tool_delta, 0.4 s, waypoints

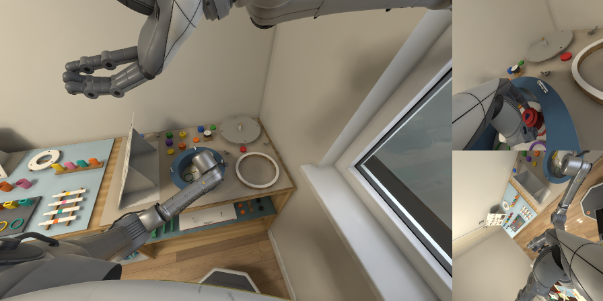R -175 41 211, -92 -22 -33, -28 95 13, 104, tips 9 -10 133, 25 112 135, 6 113 135, -11 113 131. L -83 724 503, 0 100 0, 13 0 -99, 23, tips 14 -22 134, 17 -74 135, 7 -48 68, -12 -47 60. Base. Camera 1629, 0 76 65, 100 0 0

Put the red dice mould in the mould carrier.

R500500500t500500500i500500500m500500500r500500500 L500501522500500500485t498488497i501511497m500500500r500500500 B500500500
